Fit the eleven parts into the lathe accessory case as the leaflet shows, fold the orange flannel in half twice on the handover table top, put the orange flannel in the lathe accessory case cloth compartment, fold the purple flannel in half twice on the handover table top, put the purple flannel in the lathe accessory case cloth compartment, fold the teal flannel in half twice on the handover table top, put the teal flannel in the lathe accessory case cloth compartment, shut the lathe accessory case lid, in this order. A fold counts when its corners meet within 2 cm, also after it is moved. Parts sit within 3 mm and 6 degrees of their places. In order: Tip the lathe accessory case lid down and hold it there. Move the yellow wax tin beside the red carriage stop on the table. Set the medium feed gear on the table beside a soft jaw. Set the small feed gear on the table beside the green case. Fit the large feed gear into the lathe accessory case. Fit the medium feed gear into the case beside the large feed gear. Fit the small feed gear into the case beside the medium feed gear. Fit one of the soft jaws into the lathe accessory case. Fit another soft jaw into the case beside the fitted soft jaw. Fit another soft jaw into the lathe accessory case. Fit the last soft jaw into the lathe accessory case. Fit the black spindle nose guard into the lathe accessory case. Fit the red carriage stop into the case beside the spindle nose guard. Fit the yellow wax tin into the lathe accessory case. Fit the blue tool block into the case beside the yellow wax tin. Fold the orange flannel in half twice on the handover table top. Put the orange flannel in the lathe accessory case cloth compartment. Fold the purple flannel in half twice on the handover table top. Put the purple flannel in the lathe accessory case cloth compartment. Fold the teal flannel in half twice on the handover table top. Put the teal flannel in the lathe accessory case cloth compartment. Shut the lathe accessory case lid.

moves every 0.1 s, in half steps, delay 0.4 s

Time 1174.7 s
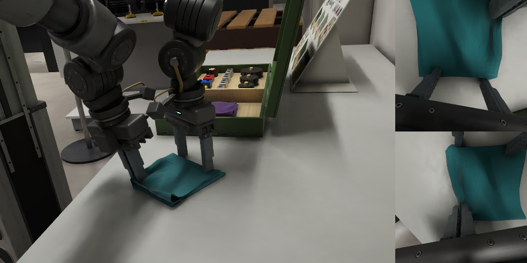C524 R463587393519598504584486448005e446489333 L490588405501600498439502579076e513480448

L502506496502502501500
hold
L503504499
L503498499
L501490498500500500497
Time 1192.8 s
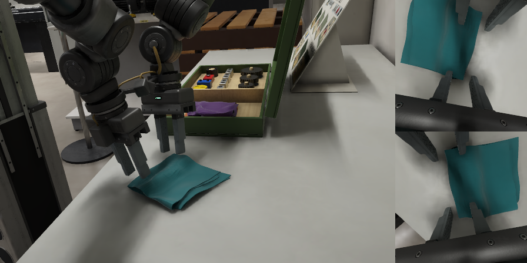C524 R463583391520598502579485441034e451483334 L478583411501597476421515559034e517484467

R503486493507500505500 L508484497507500503500
R508488486506500502500 L511490494506500502500
R513492486506500502500 L513494490506500501500
R511494485506500502500 L515494491508502501505
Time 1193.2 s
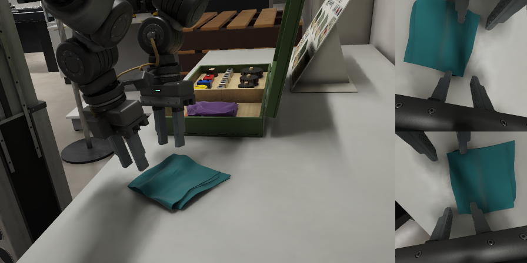C524 R463579391518598506580489441037e452479332 L478579411499598481420511559037e518481464

R512496483506500502500 L517494490508502501500
R511496485506500501500 L517496492506502501500e502484479
R508496491 L509496493
L503498497
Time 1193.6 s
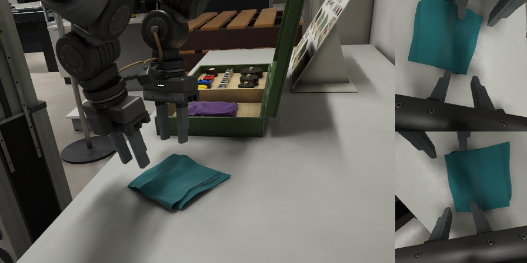C524 R464576389516598509580493441037e451477327 L480576410497599484420507560039e519478461

hold
hold
hold
hold
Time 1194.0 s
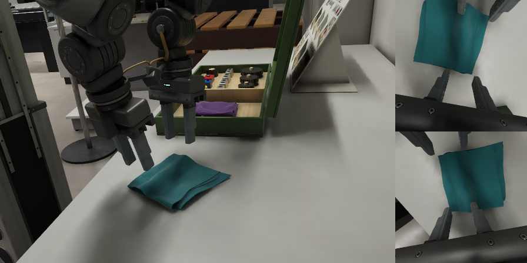C524 R466576386515598513580496440037e449476323 L483575408497599489421504561044e519475457

R499502497
hold
R498500499
hold
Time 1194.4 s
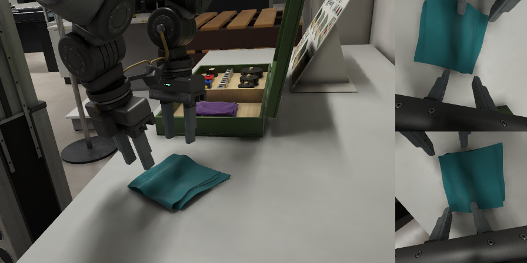C524 R466575386515598513580496440037e449475323 L483575408497599489421504561044e519475457

hold
hold
R518500488503500499496 L515500485503500499495
R537500475506500496493 L529502467503498499490
